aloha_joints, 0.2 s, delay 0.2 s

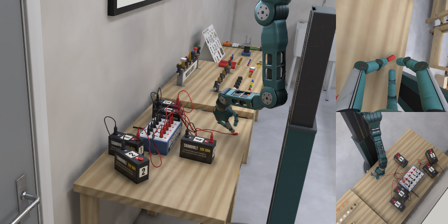R joints 34 -19 99 -23 -49 158, 190 -217 52, -41 -44 -80, -90 30 30, 26, tips 0 -22 153, 18 11 153, -19 11 153. Torso joints 840. Base. Camera 20 1632 888, 25 -89 -39, -95 -30 6
[0.590, -0.339, 1.721, -0.396, -0.854, 2.764, 0.18, 0.000, -0.022, 0.153, 0.018, 0.011, 0.153, -0.019, 0.011, 0.153, 0.840, 0.000, 0.000, 0.000]

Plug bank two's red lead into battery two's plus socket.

[0.686, -0.317, 1.626, -0.386, -0.752, 2.709, 0.18, 0.000, -0.022, 0.153, 0.019, 0.011, 0.153, -0.018, 0.011, 0.153, 0.840, 0.000, 0.000, 0.000]
